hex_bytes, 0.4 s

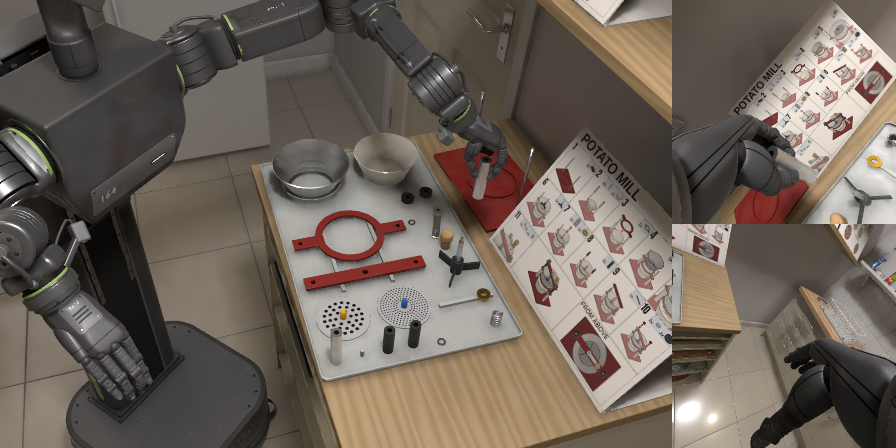R -277 724 483, 0 100 0, 83 0 -55, 81, tips 13 -10 103, 18 89 104, 3 90 105, -11 90 102, -24 88 86. L 264 774 915, 2 100 -1, -100 2 -5, 12, tips 13 -28 104, 21 -52 105, 6 -52 105, -9 -35 47, -18 -35 43. Base. Camera 1012, 0 70 71, 100 0 0

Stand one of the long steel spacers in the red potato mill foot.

8058007FF8008008000008008008008008008008008008008008008008008008004DE46F7838288045E7FFF800800800800800800800800800800800800800800800800800800
